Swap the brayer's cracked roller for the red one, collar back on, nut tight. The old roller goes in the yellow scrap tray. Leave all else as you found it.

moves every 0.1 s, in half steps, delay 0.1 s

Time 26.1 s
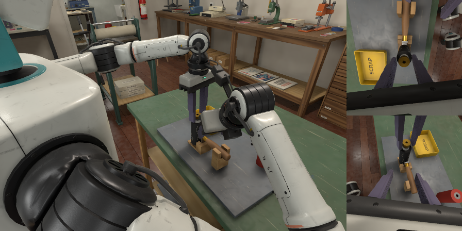C533 R524599378487575564598500521060e548587272 L516605408500600500419500441043e442549414

L500500500500616500500
L500502500501616502500
L500500500501616502500
L500500500500616500500
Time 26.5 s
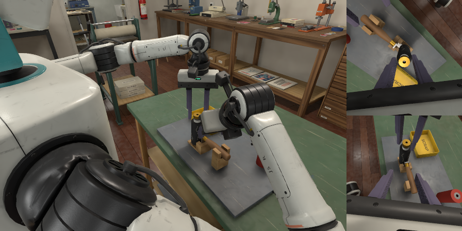C533 R524599378487575564598500521060e548587272 L516605408500600500403500524043e442549414

L500500500498608501460
L500500500500568500460
L500500500500524500460
hold
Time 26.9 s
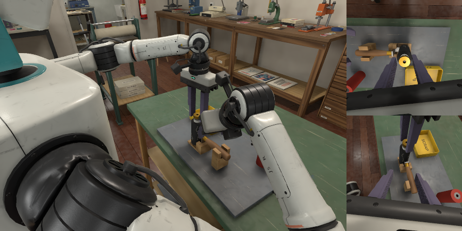C533 R524599378487575564598500521060e548587272 L516605408500600500436500577032e442548414

L500500500500500500468
hold
hold
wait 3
L500500500500452500500
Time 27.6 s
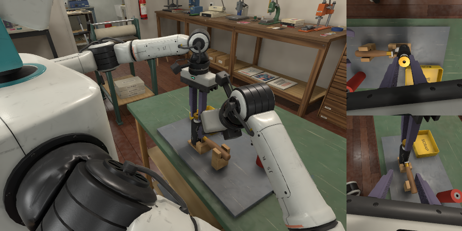C533 R524599378487575564598500521060e548587272 L516605409500600500436500577029e442548414

L500500500500402500500
L500500500500384500500
L500500500500384500500
L500500500500384500500
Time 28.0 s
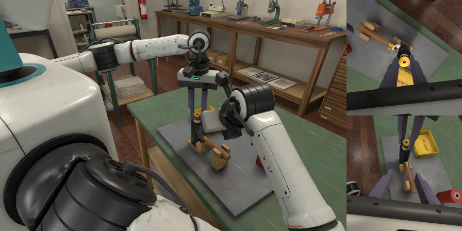C533 R524599378487575564598500521060e548587272 L516605408500600500402500519029e442548414

Re498500501 L500500500500384500500e502510499
L500500500500384500500
L500500500500384500500
L500500500500384500500
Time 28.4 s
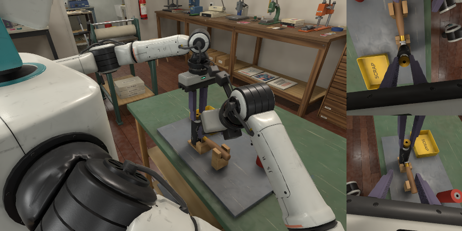C533 R524599378486575564598500521060e547587272 L516605409500600500422500437029e442549414

L500500500500384500500
L500500500500384500500
L500500500500384500500
L500500500500384500500
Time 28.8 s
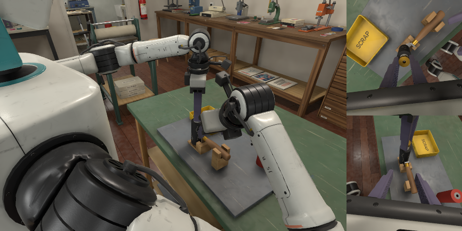C533 R524599378487575564598500521060e547587272 L516605409500600500498500400029e442550414

L500500500500384500500
L500500500500384500500e503510497
L500500500500384500500
L500500500500384500500
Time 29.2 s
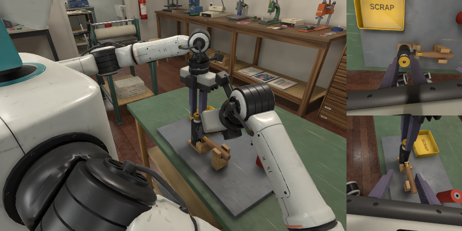C533 R524599378487575564598500521060e547587272 L516605409500600500575500434029e442551413

L500500500500384500500
L500500500500384500500
L500502500500384500500
L500502500500384500500
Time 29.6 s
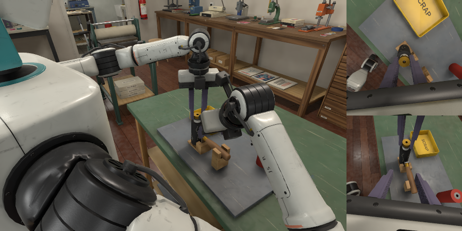C533 R524599378487575564598500521060e547587272 L516605409500600500599500515029e442552413

L500502500500384500500
L500502500500384500500e505512496
L500502500500392500513
L500502500500432500500
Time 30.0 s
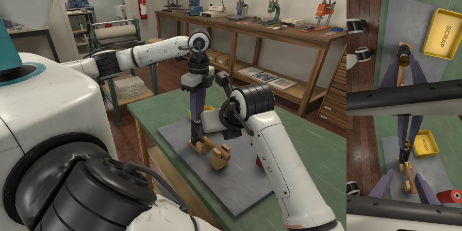C533 R524599378487575564598500521060e547587272 L516605409500600500553500585029e443554413

L500502500500474500500
hold
hold
hold
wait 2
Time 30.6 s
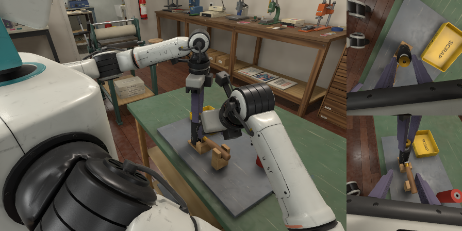C533 R524599378487575564598500521060e547587272 L516605409500600500534500594042e443555413

L500498500500548500500
L500498500500598500500
L500500500500616500500
L500502500500616500500
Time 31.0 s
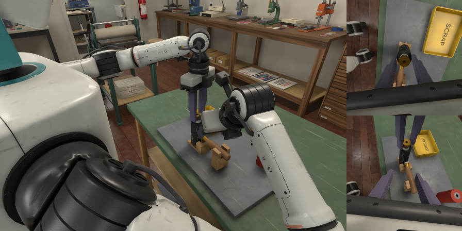C533 R524599378487575564598500521060e547587272 L516605409500600500580500560042e443553413

L502500499500616500500
L500498500500616500500
L500498500500616500500
L500500500500616500500
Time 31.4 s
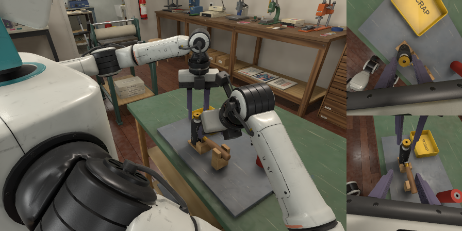C533 R524599378487575564598500521060e547587272 L516605408500600500599500488042e442552413

L500502500500616500500
L500500500500616500500e498500501
L500500500500616500500
L500498500500616500500
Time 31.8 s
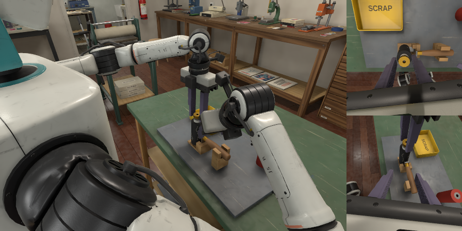C533 R524599378487575564598500521060e547587272 L516605408500600500555500416042e442551414

L500498500500616500500
L500500500500616500500
L500500500498616501500
L500500500498616501500
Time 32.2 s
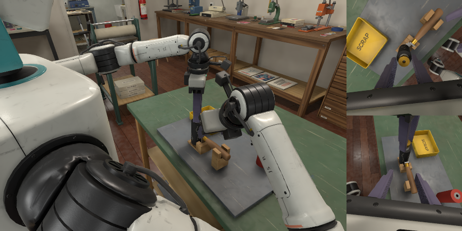C533 R524599378487575564598500521060e548587272 L516605409500600501471501404042e442550414

L502500499499616498500
L500500500499616498500
L500500500500616500500
L500500500501616502500
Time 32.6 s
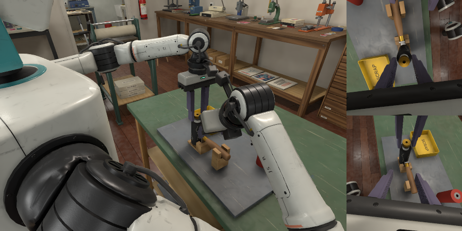C533 R524599378487575564598500521060e548587272 L516605408500600500408500461042e442549414

L500500500500616500500
L500500500500616500500
L500500500500616500500
L500500500500608500460
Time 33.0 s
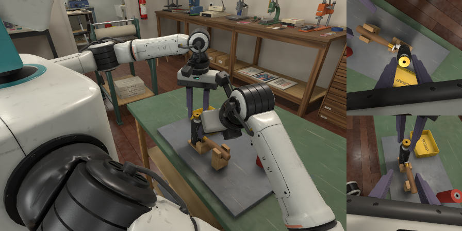C533 R524599378487575564598500521060e548587272 L516605408500600500411500545042e442548414

L500500500500568500460
L500500500500524500460
hold
L500500500500500500471
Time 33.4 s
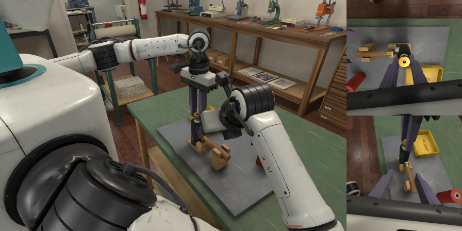C533 R524599378487575564598500521060e548587272 L516605408500600500436500577029e441547414

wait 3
L500500500500450500500
Re499500498 L500500500500402500500e503508497
L500500500500386500500
L500500500500384500500
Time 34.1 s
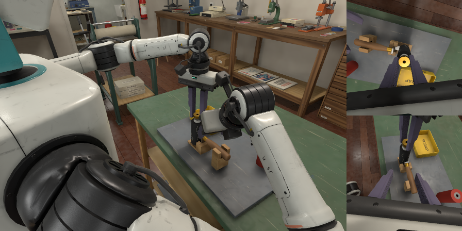C533 R524599378487575564598500521060e547587272 L516605408500600500413500550029e442548414

L500500500500384500500
L500498500500384500500
L500498500500384500500
L500498500500384500500
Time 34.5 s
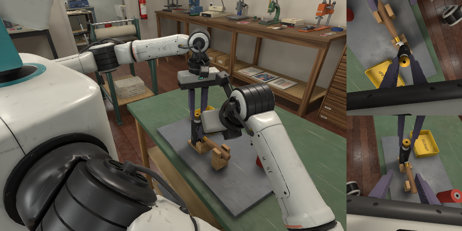C533 R524599378487575564598500521060e547587272 L516605408500600500406500466029e442549414

L500498500500384500500
L500498500500384500500
Re500498500 L500498500500384500500e502510499
L500498500500384500500
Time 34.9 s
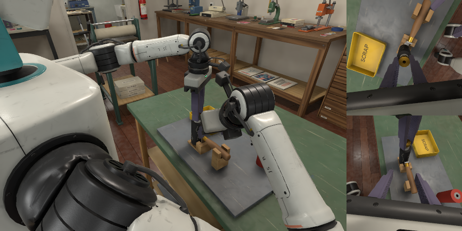C533 R524599378487575564598500521060e547587272 L516605409500600500476500403029e442550414

L500500500500384500500
L500500500500384500500
L500500500500384500500
L500498500500384500500
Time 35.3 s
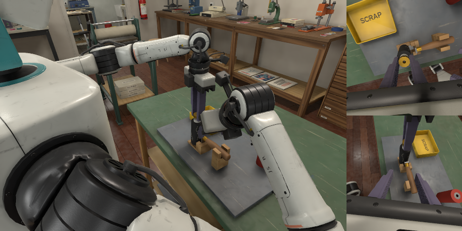C533 R524599378487575564598500521060e547587272 L516605409500600500550500413029e442551413

L500498500500382500500
L500500500500382500500
L502500499502384499500
L502498499502384499500e499512498
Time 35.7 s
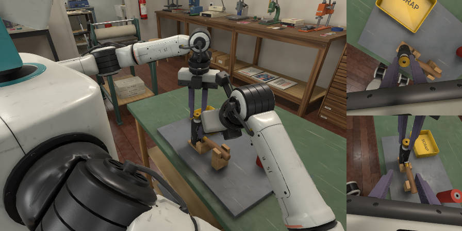C533 R524599378487575564598500521060e547587272 L516605409499600500598501483029e443551413

L499496498500384500500
L499494498497384500500
L500492500500384500500
L500492500500392500500
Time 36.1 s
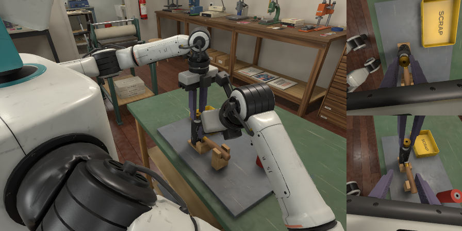C533 R524599378487575564598500521060e547587272 L516604408500600500577500564029e443553413

L500494500500432500500
hold
hold
L500500500500500500500
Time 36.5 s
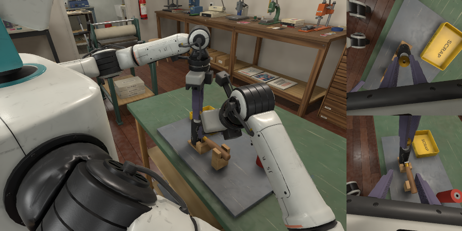C533 R524599378487575564598500521060e547587272 L516603408500600500535500594029e443553413

hold
L498496501
L495480504502508499500
L491466511505520496500
L477474522511544491500
R500500503500502500490 L463492536515566487500
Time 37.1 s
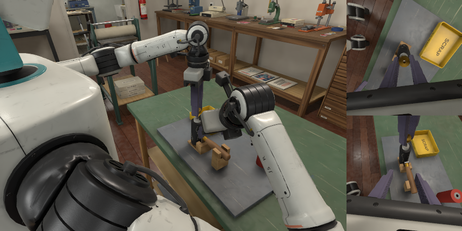C533 R524599378486575564598500521060e547587272 L515598410503600503545496589029e439551417

R496498514497506500500 L455502543520578486500
R491494526494514500500 L455504543522580489500
R485494541491522502500 L455504543526578491500
R480492554490528501500 L455504543529578494500
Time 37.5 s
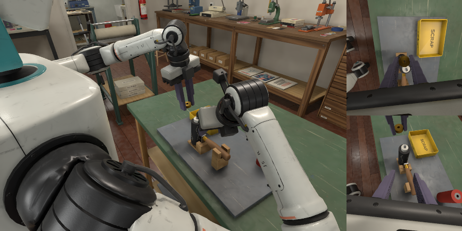C533 R523598381490577563599500516050e548588278 L506598418516598512581480555029e426554426

R476490559490532501500 L455504543533578496500
R478488560492534499500 L455502543536576499500
R478488558492532499500 L457502542537574500500
R478488555493530498500e488458588 L458502540538568502500
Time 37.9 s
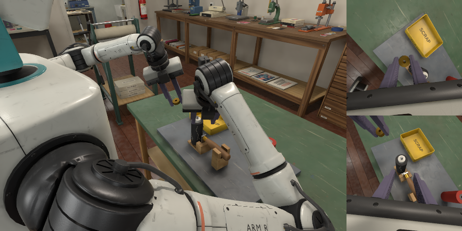C533 R518596395505582558599501490050e544585307 L495599429531592524595471488029e402555435

R483492543496524498500e498450559 L466502534533554501500
R490494529497518500500e503462534 L477500522523538502500
R496498514e501480517 L488500510513520503500
hold
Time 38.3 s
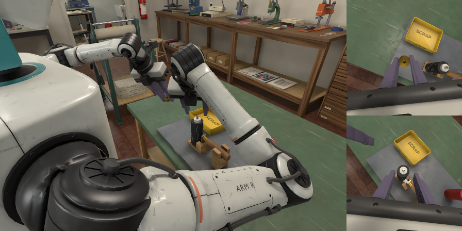C533 R515595403514584553597500474050e544578316 L489599434540587530584478451029e392555436

hold
L500500500500500500500
L500500500
R500502503
R502514509
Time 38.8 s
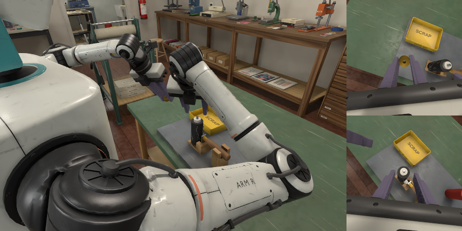C533 R514595403515584553596500473050e544577317 L489599435540586530583480448029e391555436

R505530519
R506542526
R506546529
R506536523
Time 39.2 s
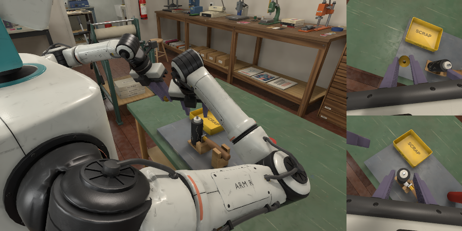C533 R515600407514584553596500473050e543579317 L489599435540586530583480448029e391555436

R504524515
R504510507
hold
R500500500
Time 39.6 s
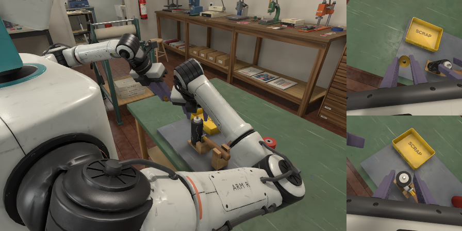C533 R516606410514584553596500474050e542581317 L489599435540586530583480448029e391555436

R500500500500500500460
R500500500500500500460
R500500500500500500460
R500500500500500500460
hold
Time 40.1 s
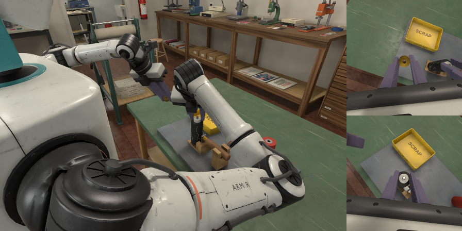C533 R516606411514584553596500474024e542581317 L489599435540586530583480448029e391555436

hold
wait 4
R500486500
R500472500
R500460500
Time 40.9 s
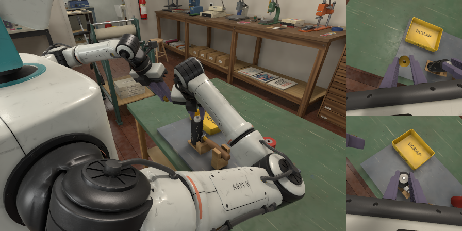C533 R516604411514584553596500474024e542581317 L489599435540586530583480448029e391555436

R508458501
R538468502
R572482502
R593492503
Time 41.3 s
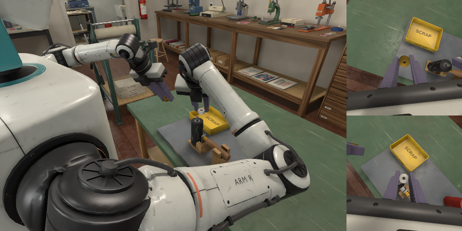C533 R522597411514584553596500474024e543576318 L489599435540586530583480448029e391555436

R596502503
R586528503
R569556502
R543580501
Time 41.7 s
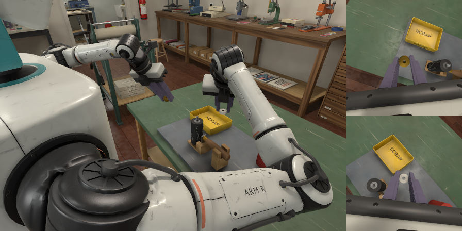C533 R541600411514584553596500474024e548575311 L489599435540586530583480448029e391555436

R516596500
R500602500
R497598500
R500578500
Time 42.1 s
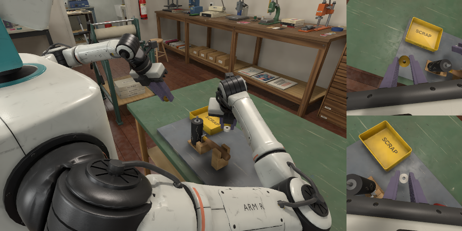C533 R545623412514584553596500474024e546585304 L489599435540586530583480448029e391555436

R500558500
R500540500
R497526500
R500512500
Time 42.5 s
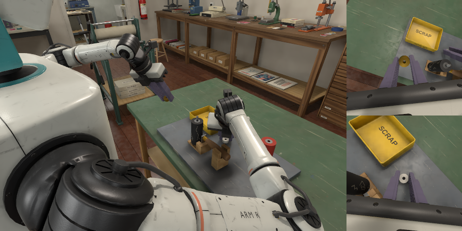C533 R545633412514584553596500474024e544589302 L489599435540586530583480448029e391555436

R500504500500500500526
hold
hold
hold
hold
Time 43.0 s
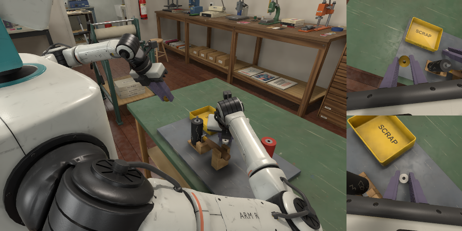C533 R545634412514584553596500474036e544589302 L489599435540586530583480448029e391555436

hold
R500500500
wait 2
R497480490
R495456478
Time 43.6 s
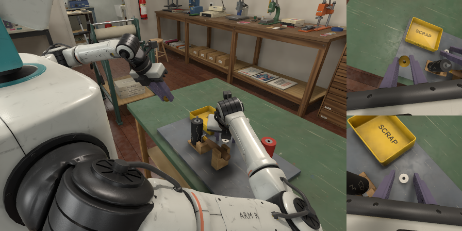C533 R545634412514584553596500474050e544589302 L489599435540586530583480448029e391555436

R491432468
R485418460
R472412461
R458416465500500500500
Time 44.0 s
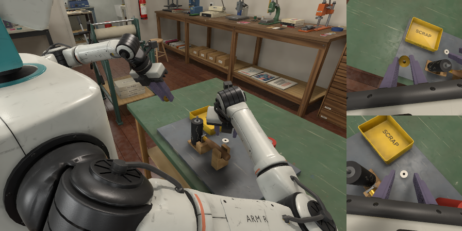C533 R543620405515583553596500473050e547585299 L489599435540586530583480448029e391555436

R441426476
R425438485500500500520
R411454496503500500500
R409470503
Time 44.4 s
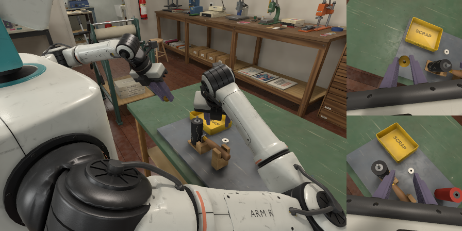C533 R531604399515583554596500473050e549580302 L489599435540586530583480448029e391555436

R425484508
R448490507500500500500
R473496502
hold
